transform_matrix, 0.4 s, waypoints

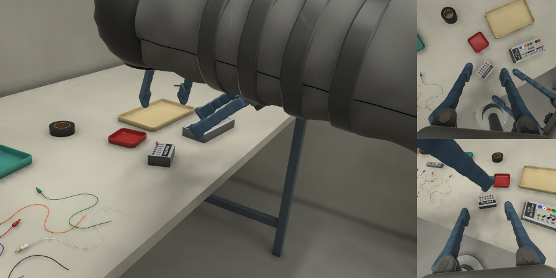R 656 -57 105, 61 47 -64, 61 -79 0, 90. L 713 1 155, 43 -17 -88, -37 -93 0, 70. Camera 100 561 433, 59 -69 -41, -73 -67 8
right matrix: 0.505 0.611 0.609 0.656 0.393 -0.791 0.469 -0.057 0.769 0.002 -0.640 0.105; gripper: 0.090
left matrix: 0.820 -0.374 0.434 0.713 -0.331 -0.927 -0.173 0.001 0.467 -0.002 -0.884 0.155; gripper: 0.070

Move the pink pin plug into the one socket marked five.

right matrix: 0.506 0.612 0.608 0.656 0.393 -0.791 0.469 -0.058 0.768 0.002 -0.640 0.106
left matrix: 0.824 -0.371 0.429 0.714 -0.331 -0.929 -0.167 0.000 0.460 -0.005 -0.888 0.155
